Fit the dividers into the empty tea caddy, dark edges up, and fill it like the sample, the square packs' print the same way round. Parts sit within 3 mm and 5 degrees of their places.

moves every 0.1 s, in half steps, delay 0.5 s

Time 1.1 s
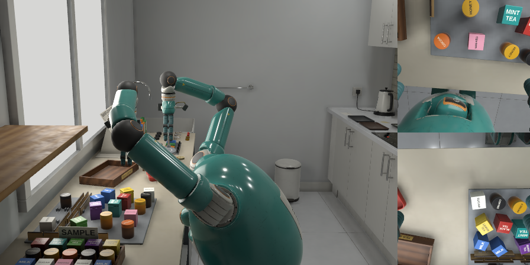C513 R468607702499600500502500400126t500425646i512574647m488574647e532578725 L437608621500600500499500600126t500575645i512426647m488426647e449572550

hold
B499499502
B498495507
B495490514
B492485522
B490481529
B488476535
B487472541
B485469546
B484466550
B483464553
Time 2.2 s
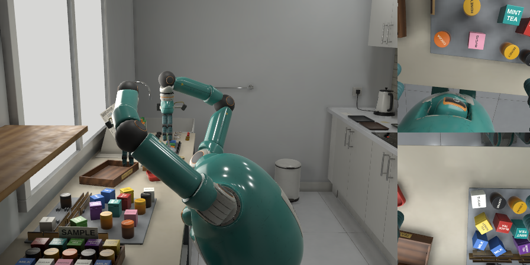C513 R467607702499600500505500400126t500425646i512574647m488574647e530578729 L438608621500600501496499600126t500575645i512426647m488426647e453572551

B483463555
B482462557
B482461557
B482461557
B482462556
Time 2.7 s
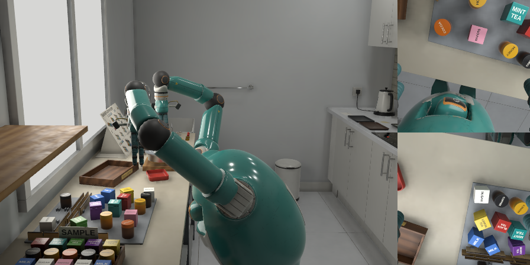C513 R460607707499600500520500402126t500425646i512574647m488574647e518578743 L444608622500600501481499598126t500575645i512426647m488426647e470572555

B483465552
B484467549
B485469546
B487473540
B489477534
